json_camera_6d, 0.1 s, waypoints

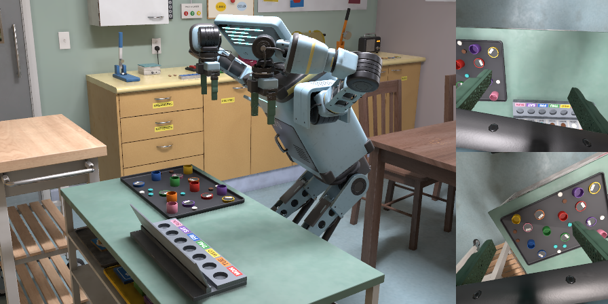R -70 -215 1952, 0 96 29, 35 27 -90, 110. L 106 -110 1615, 0 96 29, 35 27 -90, 110. Base. Camera 702, 0 -96 -29
{"right": {"position": [-0.070, -0.215, 1.952], "rotation": [0.938, -0.101, 0.332, 0.347, 0.274, -0.897], "gripper": 0.110}, "left": {"position": [0.106, -0.110, 1.615], "rotation": [0.937, -0.102, 0.333, 0.348, 0.274, -0.896], "gripper": 0.110}, "base": [0.000, 0.000, 0.000]}

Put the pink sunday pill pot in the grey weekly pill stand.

{"right": {"position": [-0.069, -0.214, 1.950], "rotation": [0.938, -0.102, 0.332, 0.347, 0.275, -0.897], "gripper": 0.110}, "left": {"position": [0.106, -0.109, 1.613], "rotation": [0.937, -0.102, 0.333, 0.348, 0.276, -0.896], "gripper": 0.110}, "base": [0.002, 0.023, -0.051]}
